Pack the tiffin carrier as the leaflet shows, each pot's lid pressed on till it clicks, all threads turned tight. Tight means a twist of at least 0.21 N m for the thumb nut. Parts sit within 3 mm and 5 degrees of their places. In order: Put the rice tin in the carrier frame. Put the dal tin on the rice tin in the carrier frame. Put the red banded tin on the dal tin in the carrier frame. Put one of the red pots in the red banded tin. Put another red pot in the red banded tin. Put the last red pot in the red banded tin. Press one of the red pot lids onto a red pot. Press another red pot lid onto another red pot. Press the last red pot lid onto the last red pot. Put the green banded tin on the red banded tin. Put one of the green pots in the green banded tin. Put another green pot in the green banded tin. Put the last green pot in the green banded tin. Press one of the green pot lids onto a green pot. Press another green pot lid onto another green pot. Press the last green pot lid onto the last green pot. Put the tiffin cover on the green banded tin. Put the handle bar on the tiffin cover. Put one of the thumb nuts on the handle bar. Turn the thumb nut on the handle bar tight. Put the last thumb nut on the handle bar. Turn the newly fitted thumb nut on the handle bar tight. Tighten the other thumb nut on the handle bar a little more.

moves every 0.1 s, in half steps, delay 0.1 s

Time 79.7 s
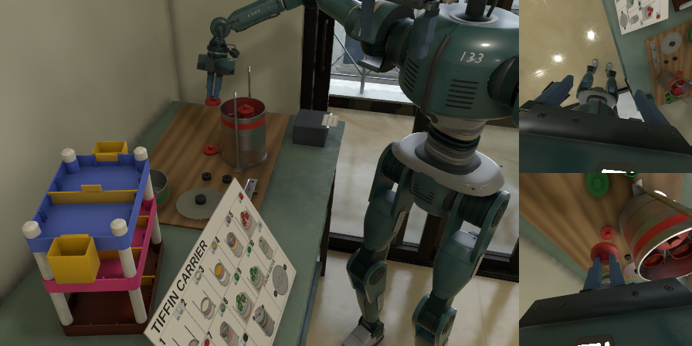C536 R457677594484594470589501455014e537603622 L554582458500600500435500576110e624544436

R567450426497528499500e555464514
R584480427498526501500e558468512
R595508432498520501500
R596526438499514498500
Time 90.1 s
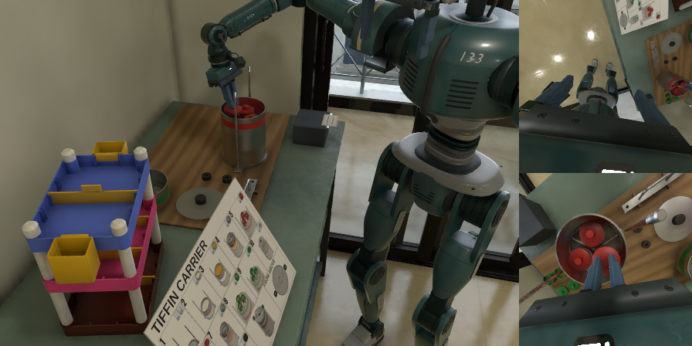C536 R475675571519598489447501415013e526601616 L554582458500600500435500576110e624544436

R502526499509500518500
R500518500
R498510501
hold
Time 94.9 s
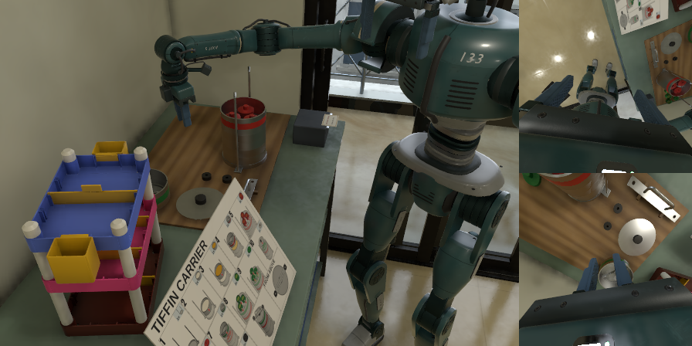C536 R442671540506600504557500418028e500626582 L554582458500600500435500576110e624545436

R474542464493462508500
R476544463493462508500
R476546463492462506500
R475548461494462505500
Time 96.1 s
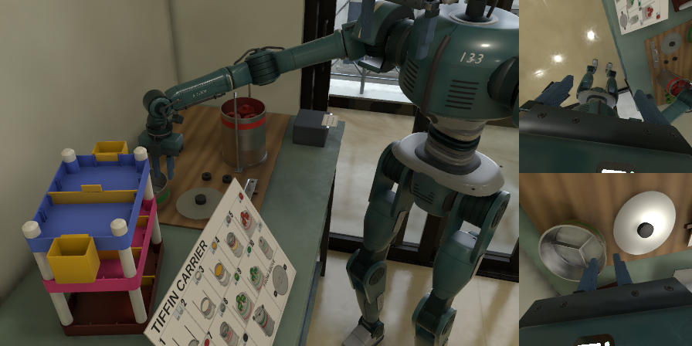C536 R428700516498599488598500479028e497636556 L554582458500600500435500576110e624545436

hold
hold
R501524502500500500496
R502546504
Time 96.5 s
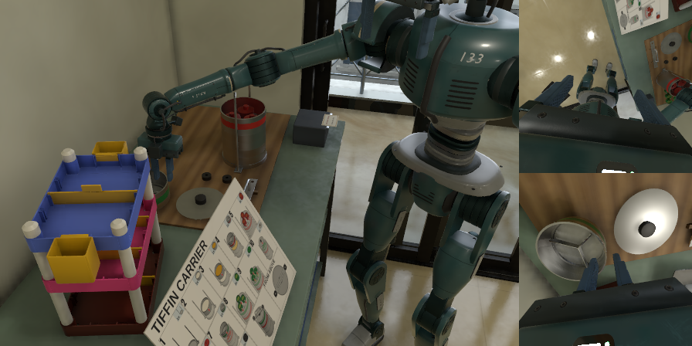C536 R428701516497599488598500479028e497636554 L554582458500600500435500576110e624545436

R501552502
R500540500
R500524500
hold
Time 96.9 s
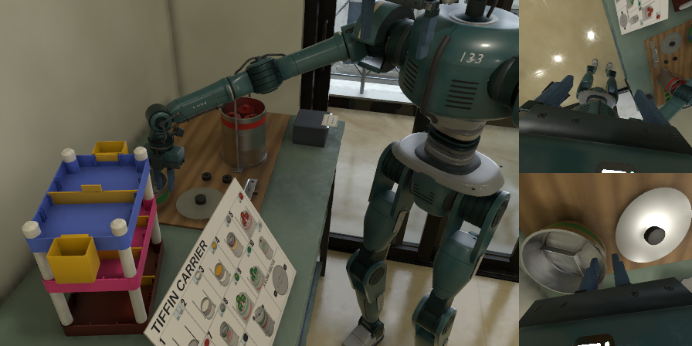C536 R428711516498599488598500479024e498638548 L554582458500600500435500576110e624545436

hold
hold
R501500502500500500476
hold
hold
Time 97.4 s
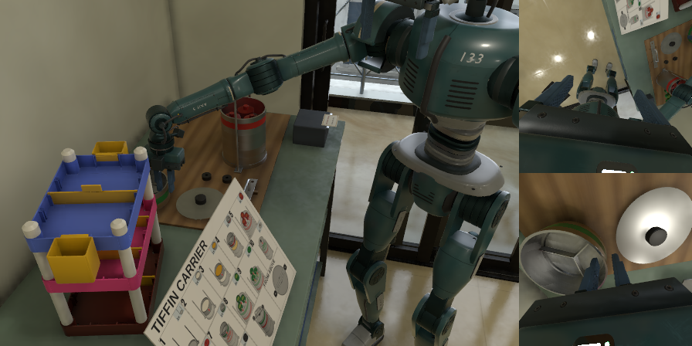C536 R428711516498599488598500479023e498638548 L554582458500600500435500576110e624545436

hold
hold
hold
R499488498
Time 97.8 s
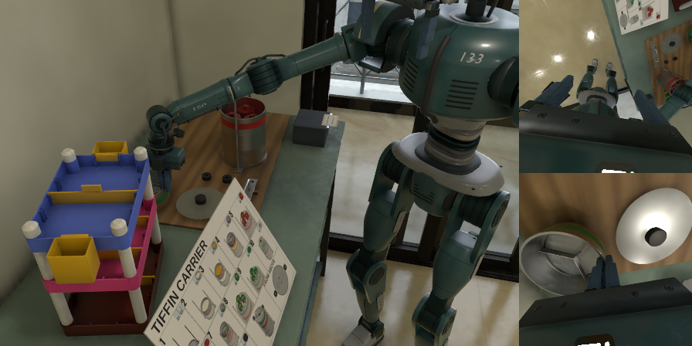C536 R428711516498599488598500479004e498638548 L554582458500600500435500576110e624545436

R499466498
R501438506
R508414516
R519406528
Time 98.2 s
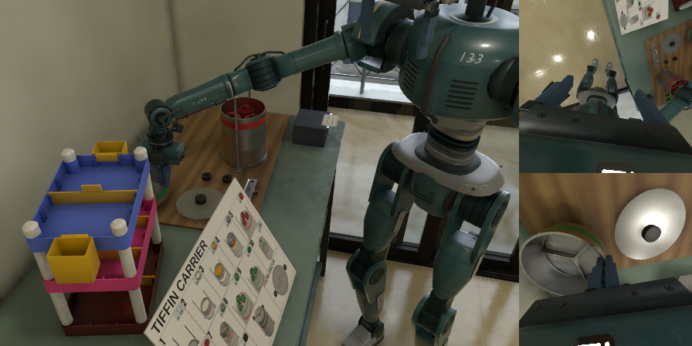C536 R428705517498599488598500480003e497637553 L554582458500600500435500576110e624545436

R530408541
R540418554
R545428564
R549436572
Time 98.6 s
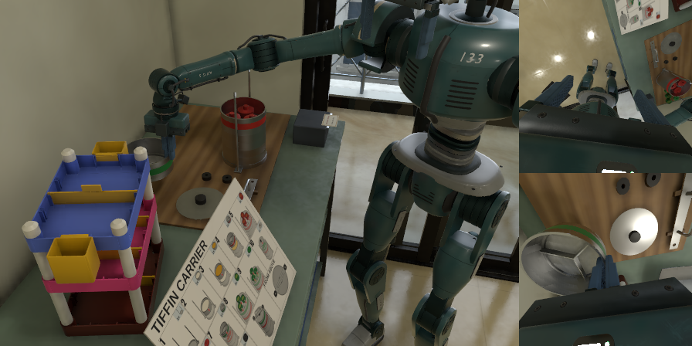C536 R434686525497599488598500480003e498632573 L554582458500600500435500576110e624545436

R552440574
R553442576
R552442574
R552444574
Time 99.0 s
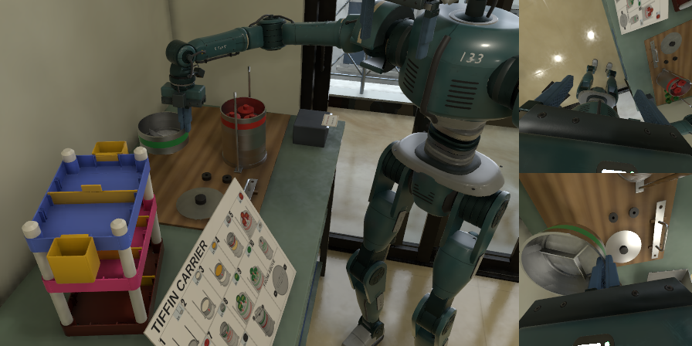C536 R444674540497599488598500480003e506624593 L554582458500600500435500576110e624545436

R555446575
R561454577500502500500
R566466578
R568480577
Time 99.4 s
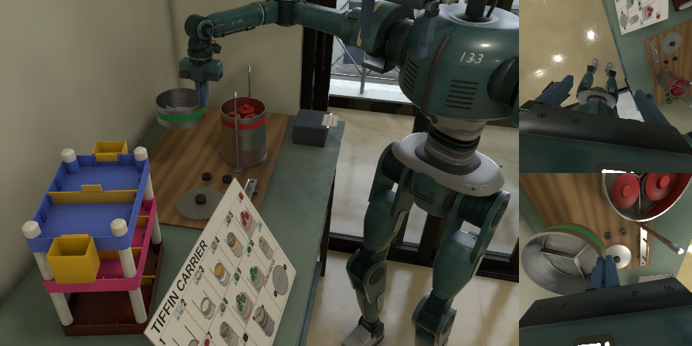C536 R456663556497599489598500480003e517611609 L554582458500600500435500576110e624545436

R569486579
R563490569
R551492554
R531496533
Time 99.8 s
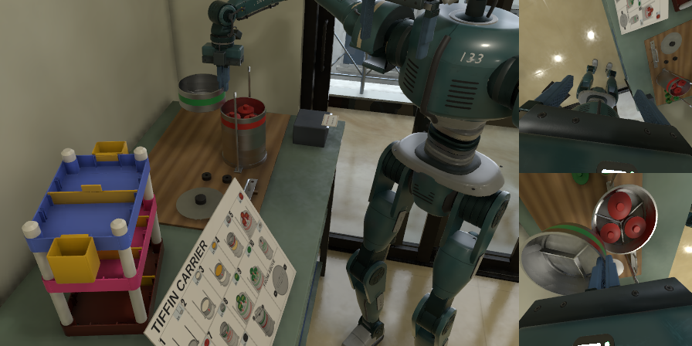C536 R470660572497599489598500479003e534595619 L554582458500600500435500576110e624545436

R513498516
hold
hold
hold
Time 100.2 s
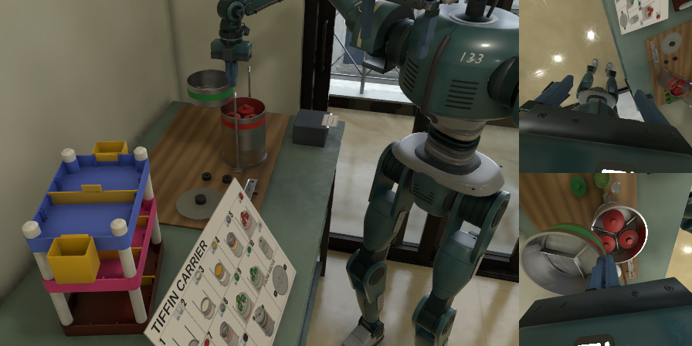C536 R474660576498599489598500479003e539592621 L554582458500600500435500576110e624545436

hold
R518500495
R540500490
R567498485498500501500
R584496483
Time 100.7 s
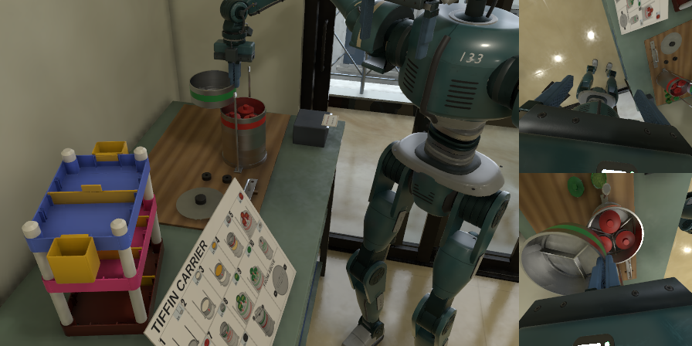C536 R478660575498599489598500479003e542590622 L554582458500600500435500576110e624545436

R587498481
R578502484501500497500e547484507
R553510488503500492500
R527518495503500489500
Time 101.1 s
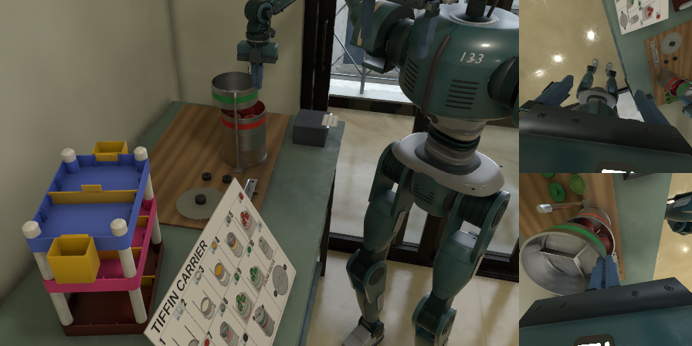C536 R495660572498599489598500479003e553585624 L555582458500600500435500576110e624545436

R510520497
R502518499501500497500
R500514500
R498510501
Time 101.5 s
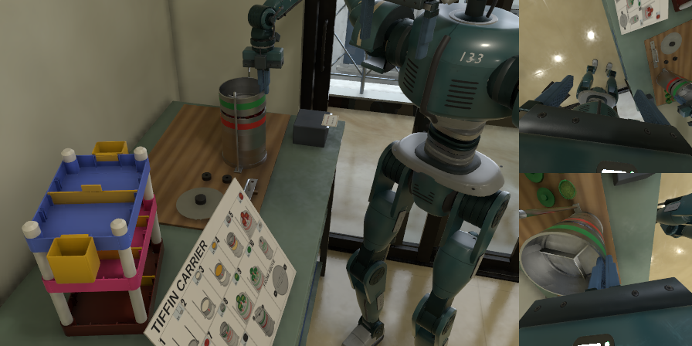C536 R499664571503599490598495479003e552585623 L554582458500600500435500576110e624544436

R497506499
R497502499
R496500497
R495498498
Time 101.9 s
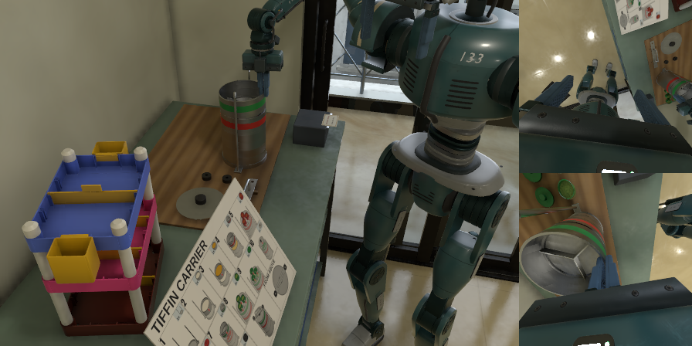C536 R498666571503599490598495479003e551585623 L554582458500600500435500576110e624544436

R497502499499500503500
R500504500497498506500
R502508499497498508500
R502508499497500508500
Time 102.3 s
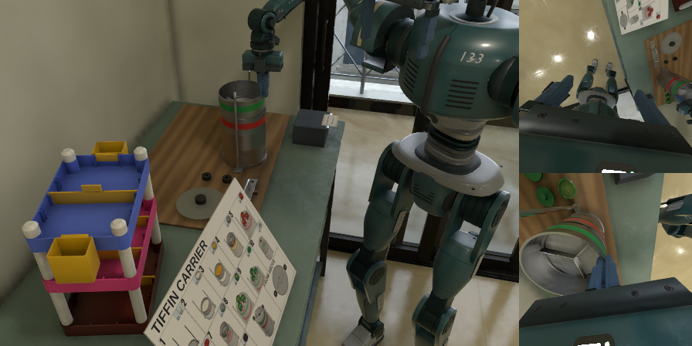C536 R498666571502599490598496479003e551585623 L554582458500600500435500576110e624544436

R503506501
R504502503
hold
R503500501
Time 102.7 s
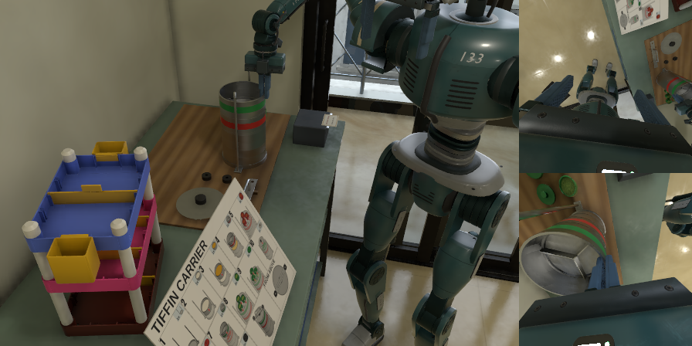C536 R499667572498599488598500479003e553585624 L554582458500600500435500576110e624544436

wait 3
R499498503
R498498505
hold
hold
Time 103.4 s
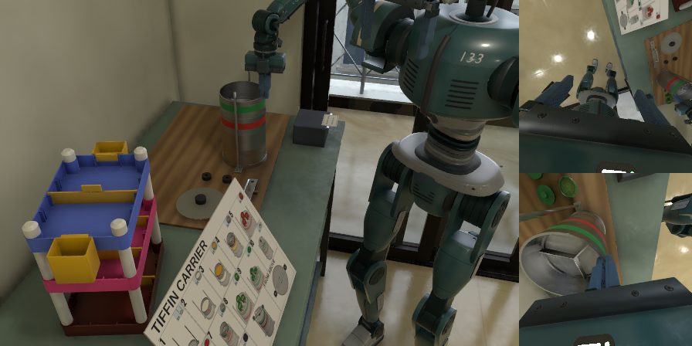C536 R499667572498599488598499480003e553585624 L554582458500600500435500576110e624544436

R499500503
R500502500501500502500
hold
hold
hold
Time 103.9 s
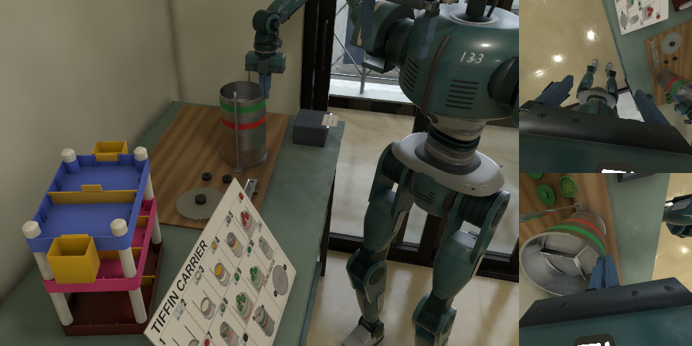C536 R499667572498599489598500480003e553584624 L554582458500600500435500576110e624544436

R498502501500500500540
R498500501500500500540
R500500500500500500540
R500498500500500500538
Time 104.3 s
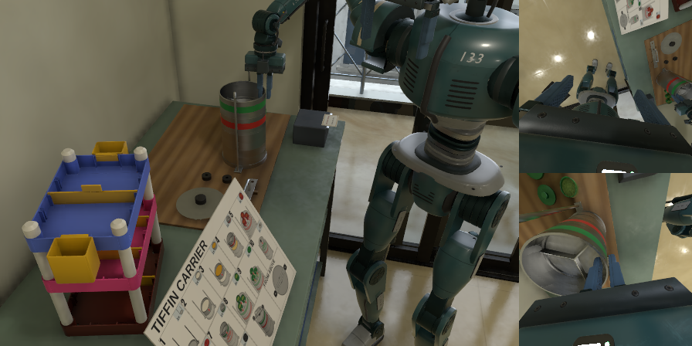C536 R499668572498599489598500480018e553585624 L554582458500600500435500576110e624544436

hold
R500500500
hold
hold
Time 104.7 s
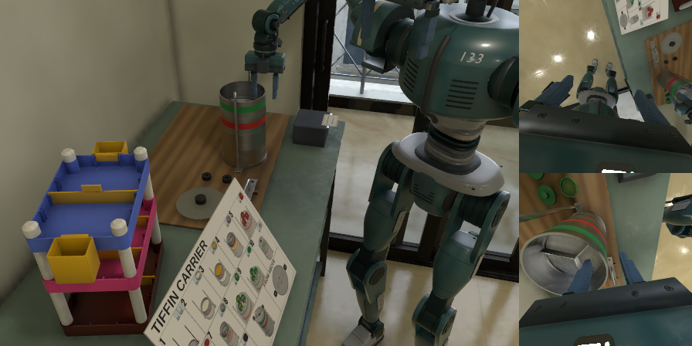C536 R499667572498599489598500480054e553584624 L554582458500600500435500576110e624544436

hold
hold
R500488500
R500466500
R507454514500504500500
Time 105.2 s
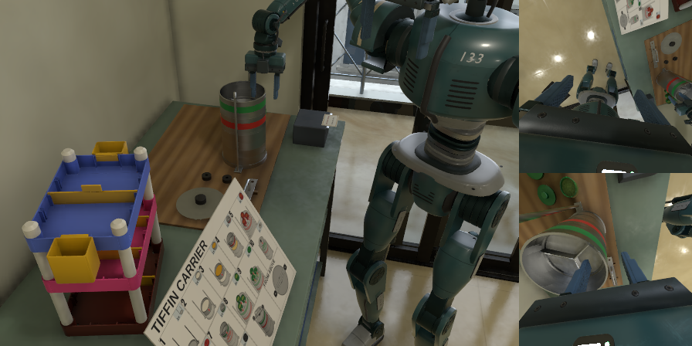C536 R499667572498599489598500480056e554584624 L554582458500600500435500576110e624544436

R520456539500506500500
R532470569502510499500
R535486592504512500500e584490501
R523506603506514499500
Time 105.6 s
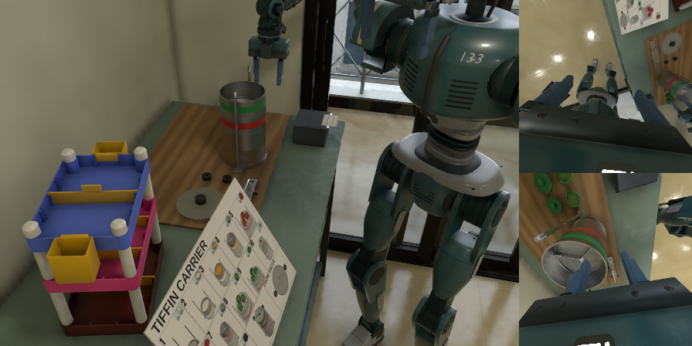C536 R502658580498599489597500476056e565581624 L554582458500600500435500576110e624544436

R502528607505514497500
R480546603505516497500
R464558596505516497500
R459568585508516498500
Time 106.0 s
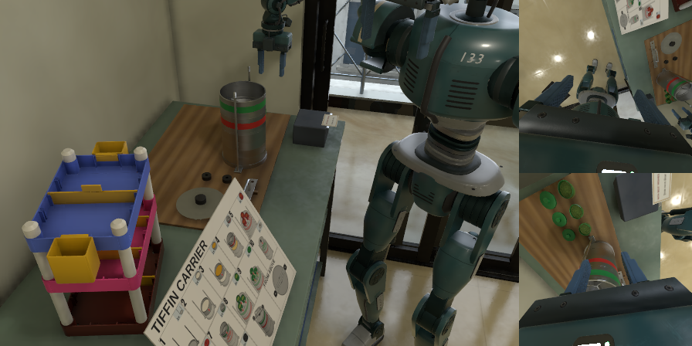C536 R503663601498600493594500466056e572582624 L554582458500600500435500576110e624545436

R459580576508516498500
R463590562508516498500
R469598552506516499500e437544506
R477604542506514499500e438548503
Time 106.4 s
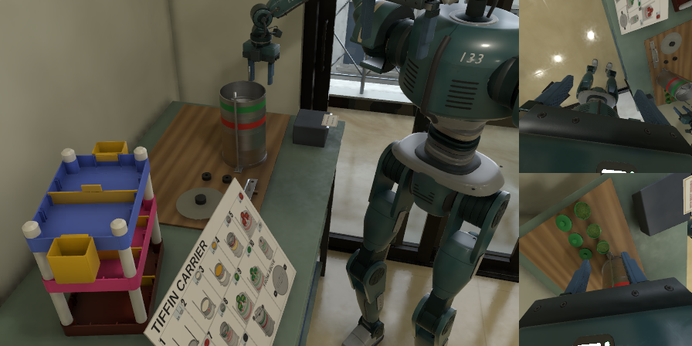C536 R495679617499600497589500455056e561587626 L554582458500600500435500576110e624545436

R482610530504510500500e438548499
R488602520504506500500e443542494
R494580510
R497550504
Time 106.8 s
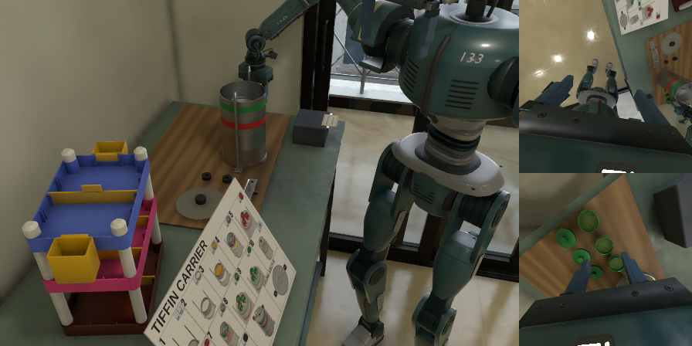C536 R491701624500600500585500448056e548597626 L554582458500600500435500576110e624545436

R498522501
hold
R500500500
hold
R500514500
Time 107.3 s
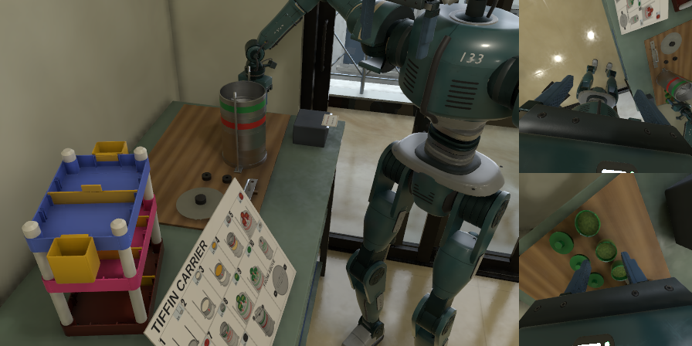C536 R490708625500600500585500447056e545600625 L554582458500600500435500576110e624545436

R502540499
R501554497
R501550497
R500534500
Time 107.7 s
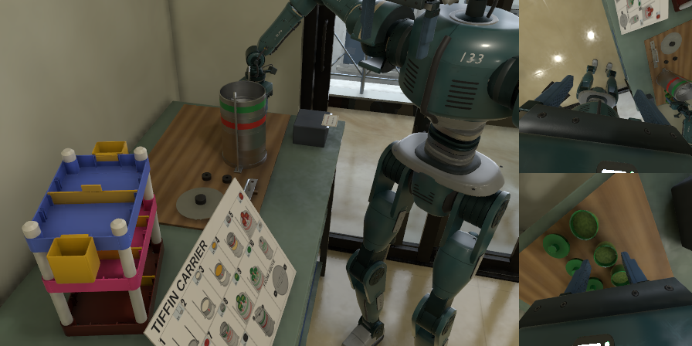C536 R491715624500600500585500447056e541603624 L554582458500600500435500576110e624545436

hold
hold
R500500500
hold
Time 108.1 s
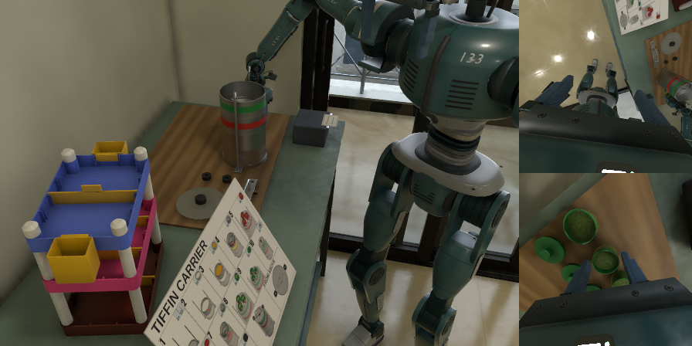C536 R491719624500600500585500447056e538605623 L554582458500600500435500576110e624545436

R500500500500500500484
hold
hold
hold
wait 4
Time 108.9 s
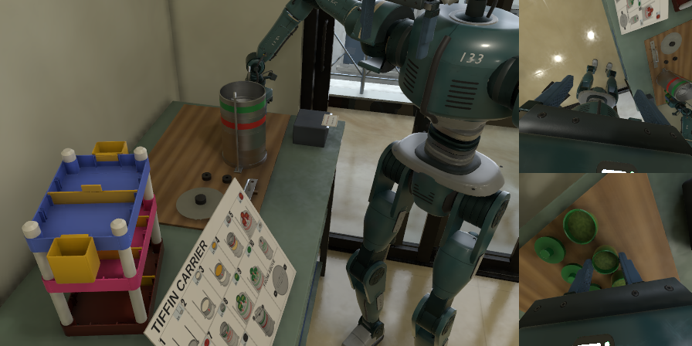C536 R491719624500600500585500447045e538605623 L554582458500600500435500576110e624545436

R500488500
R499464498
R492436493e536478513
R480412488
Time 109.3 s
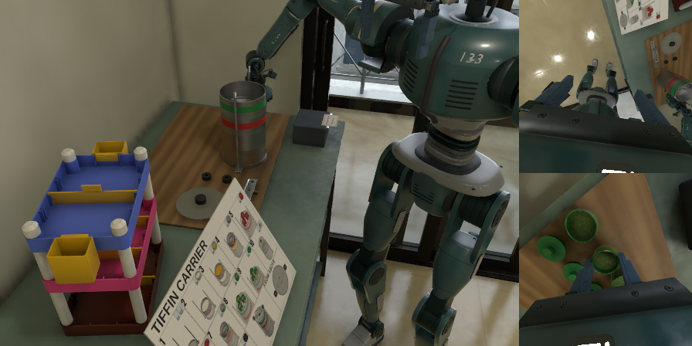C536 R490716624500600500585500447044e540603624 L554582458500600500435500576110e624545436

R468400483
R465398480499502498500
R460400476497506499500
R459400474498516501500e509486500
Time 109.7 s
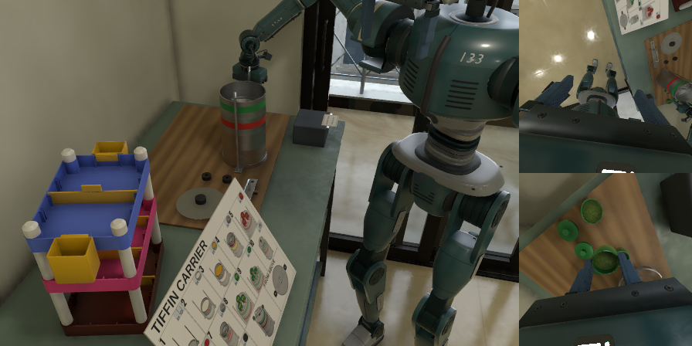C536 R485696621500600500585501447044e547597625 L554582458500600500435500576110e624545436

R459402474500526500500e502492499
R460402471500534500500
R463410463500536500500
R468416456500538500500
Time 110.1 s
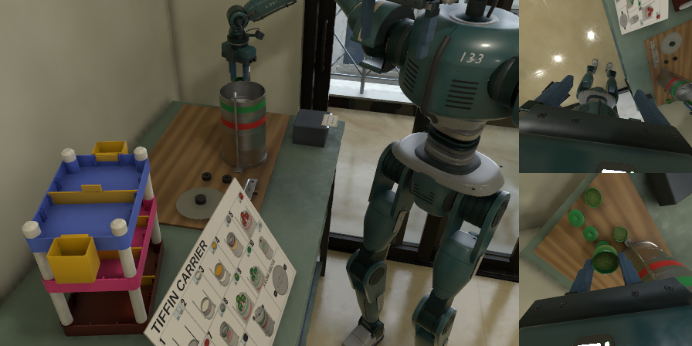C536 R477675616500600500575500434044e547594625 L554582458500600499435500576110e624545436

R474424446500538500500
R479432434498538501500
R487448419498538501500
R497466404500538500500e476508492
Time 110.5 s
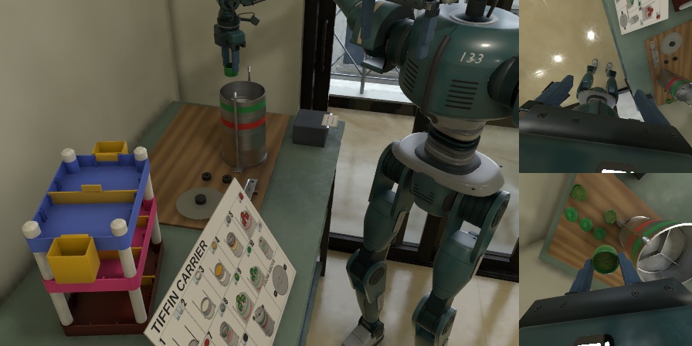C536 R471658605500600500554500416044e544592623 L554582458500600499435500576110e624545436

R506484395500532500500
R508496390498524501500
R510506402500514500500
R507512424500506500500
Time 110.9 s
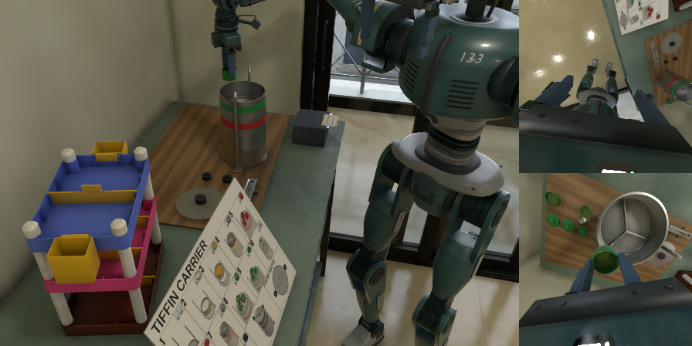C536 R472654584500600500534500406044e538594621 L554582458500600499435500576110e624545436

R504512452
hold
R500502496
hold
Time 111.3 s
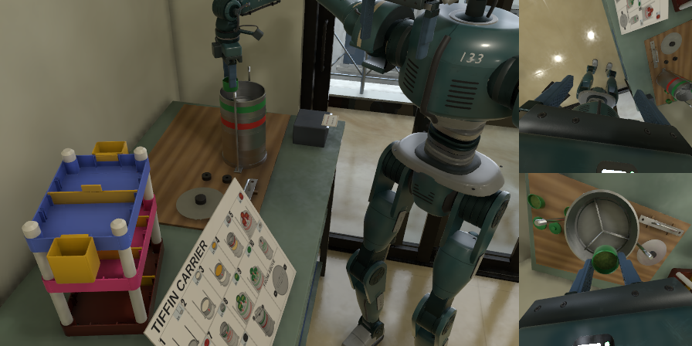C536 R474656573500600500531501405044e533596619 L554582458500600500435500576110e624545436

R500500500
R500510500
R501528502
R503550501
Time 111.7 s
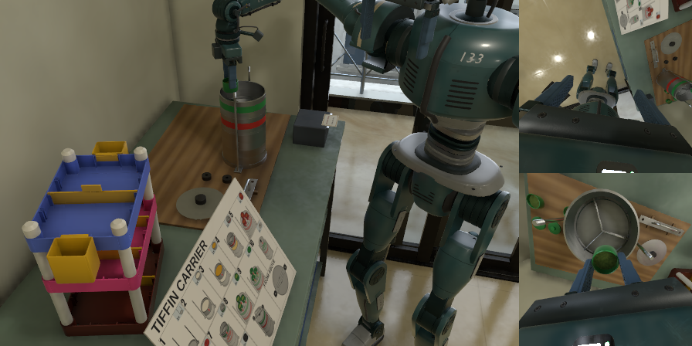C536 R474657573500600500531500405044e533596619 L554582458500600500435500576110e624545436

R501566502
R500562500
R500546500
R500530500
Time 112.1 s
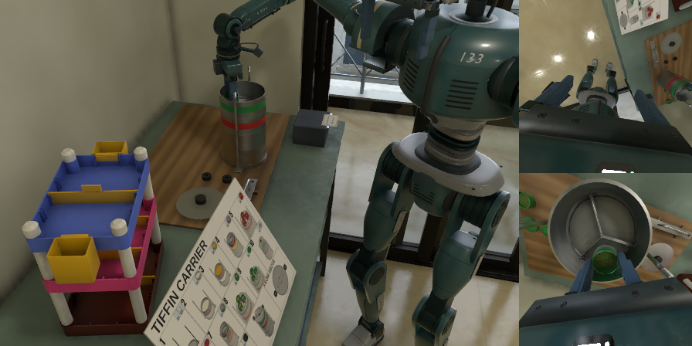C536 R474670573500600500531500405044e532597618 L554582458500600500435500576110e624545436

R500522500
R500514500
R500506500
hold
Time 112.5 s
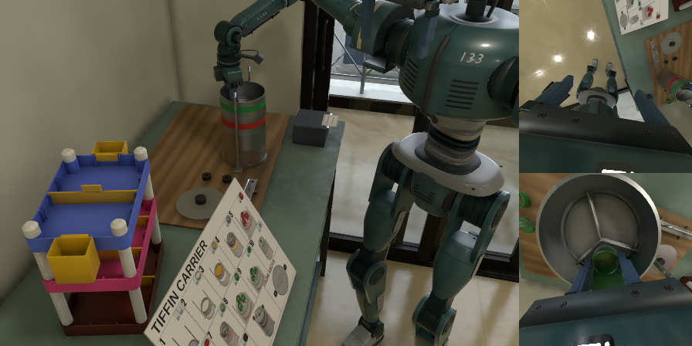C536 R474673573500600500531500405044e531598618 L554582458500600500435500576110e624545436

hold
R500502500500500500511
hold
R500500500
hold
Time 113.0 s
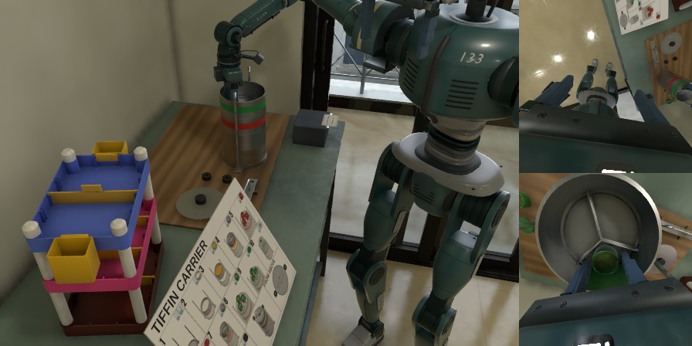C536 R474674573500600500531500405055e531598618 L554582458500600500435500576110e624545436

R500486500
R500462500
R498434505499500498500e516496510
R499410516499498498500
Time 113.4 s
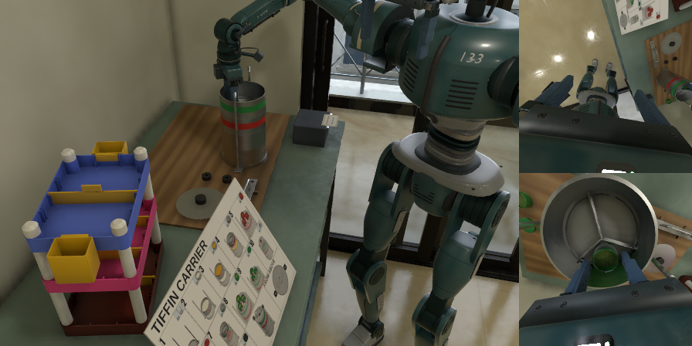C536 R474670573500600500531500405055e531597618 L554582458500600500435500576110e624545436

R496410536501494497500
R493432560503490496500
R493468585502486495500
R491502608502484495500
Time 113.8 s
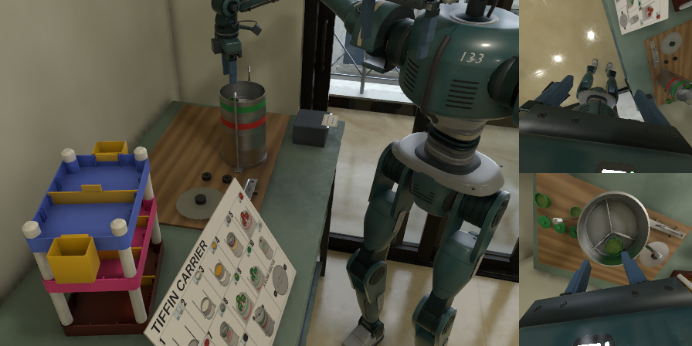C536 R473653580501600501535500406055e536594620 L554582458500600500435500576110e624544436

R499534618503482494500
R510556614503480494500
R525574604503478494500e523502510
R536584594505478493500e521506509
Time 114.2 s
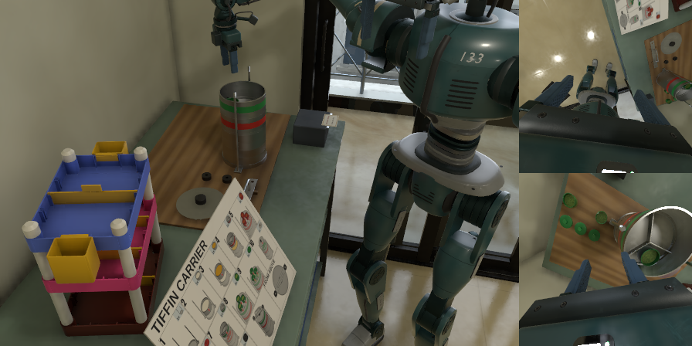C536 R472659603505600502547499412055e541592622 L554582458500600500435500576110e624544436

R545594581505478493500
R550598573506478495500
R551598568504478495500
R552598565504480495500
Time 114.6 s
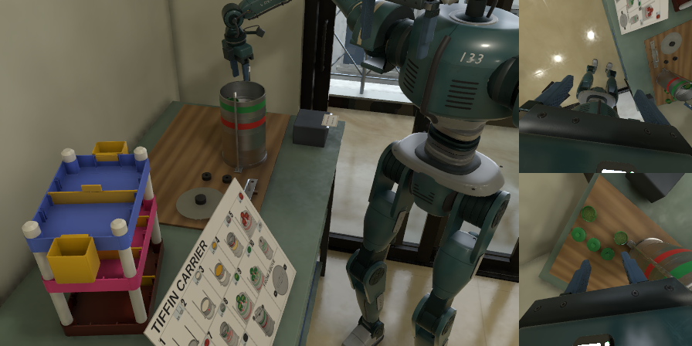C536 R481678621509599506560500420055e544593623 L554582458500600500435500576110e624545436

R549600563504480495500
R547598563504482495500
R537584557504486495500e484530499
R525562543504490498500
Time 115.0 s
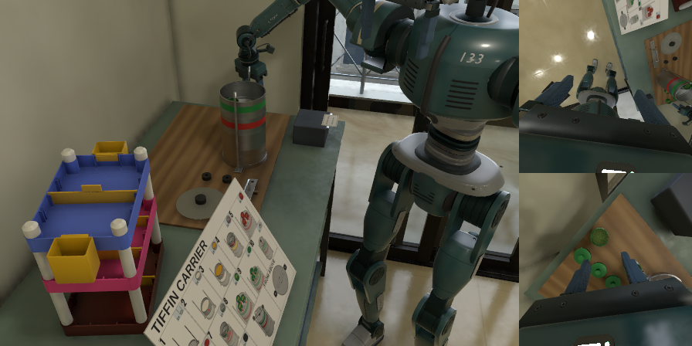C536 R491699634511599510571499430055e542596624 L554582458500600500435500576110e624545436

R514538527
R507514512502498499500
hold
hold
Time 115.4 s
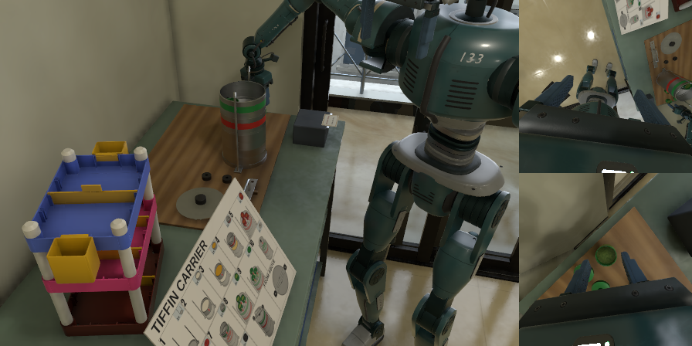C536 R494709641512598513574500433055e540601623 L554582458500600500435500576110e624545436

hold
R500526500
R500550500
R499554498501498502500
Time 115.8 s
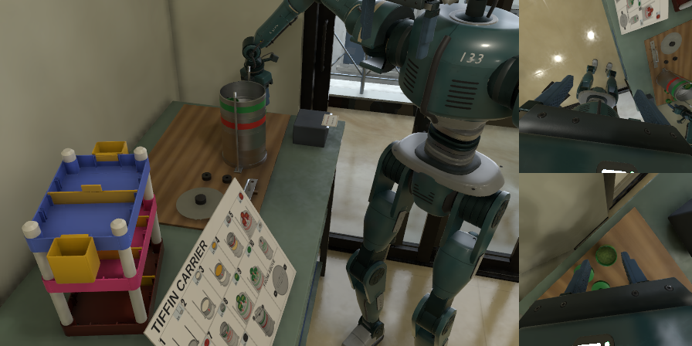C536 R494710641512598513574500433055e539601623 L555582458500600500435500576110e624545436

R497540499
R500522500
hold
hold
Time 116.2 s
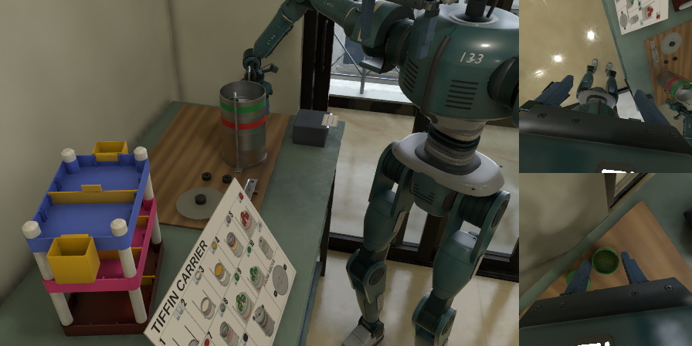C536 R494719640511598513574500433055e534606621 L554582458500600500435500576110e624545436

hold
R500500500500500500485
hold
hold
hold
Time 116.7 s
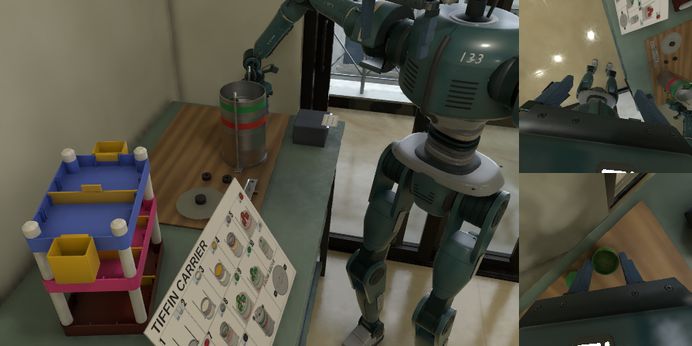C536 R494719640511598513574500433046e534606621 L554582458500600500435500576110e624545436

hold
R500500500500500500494
R499488498
R497466495
R487442484
R473422469499496498500e533472512
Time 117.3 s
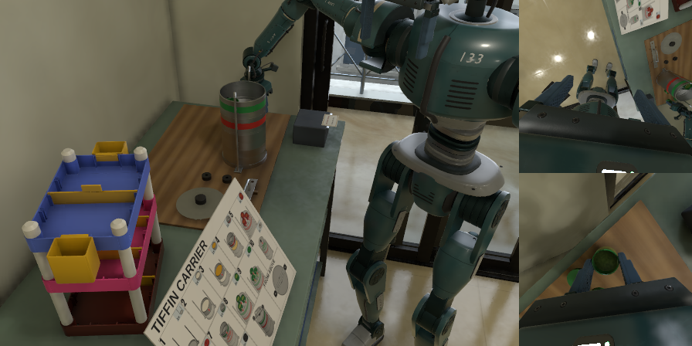C536 R494716640511598513575500433045e535604622 L554582458500600500435500576110e624545436

R463414459499490498500
R457412453500488500500
R458412450500488500500
R458412450499486498500
